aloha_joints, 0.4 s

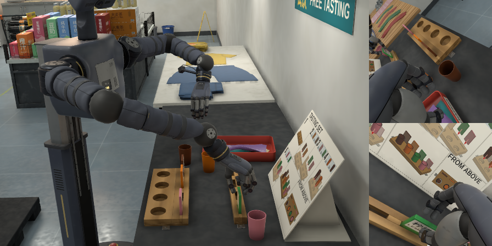R joints 88 31 -114 76 68 -34 43, 670 -147 97, 0 0 -100, 94 34 0, 22, tips 15 28 125, 24 65 125, 6 65 125, -10 40 66, -22 39 59. L joints 50 86 -62 124 111 -58 -55, 362 274 179, 0 0 -100, -14 99 0, 34, tips 15 -22 124, 21 -71 125, 4 -71 125, -12 -72 122, -28 -73 109. Torso joints 740. Base. Camera 1020 -1343 785, -38 86 -35, 92 39 -4
[0.881, 1.493, -1.082, 2.160, 1.937, -1.005, -0.952, 0.35, 0.015, -0.022, 0.124, 0.021, -0.071, 0.125, 0.004, -0.071, 0.125, -0.012, -0.072, 0.122, -0.028, -0.073, 0.109, 1.533, 0.544, -1.988, 1.329, 1.178, -0.590, 0.753, 0.23, 0.015, 0.028, 0.125, 0.024, 0.065, 0.125, 0.006, 0.065, 0.125, -0.010, 0.040, 0.066, -0.022, 0.039, 0.059, 0.740, 0.000, 0.000, 0.000]

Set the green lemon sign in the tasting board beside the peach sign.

[0.881, 1.493, -1.083, 2.160, 1.937, -1.005, -0.953, 0.35, 0.015, -0.023, 0.124, 0.021, -0.071, 0.125, 0.004, -0.071, 0.125, -0.012, -0.071, 0.122, -0.028, -0.074, 0.109, 1.491, 0.531, -1.987, 1.298, 1.145, -0.565, 0.766, 0.23, 0.015, 0.028, 0.125, 0.024, 0.065, 0.125, 0.006, 0.066, 0.125, -0.010, 0.041, 0.066, -0.022, 0.039, 0.058, 0.740, 0.000, 0.000, 0.000]
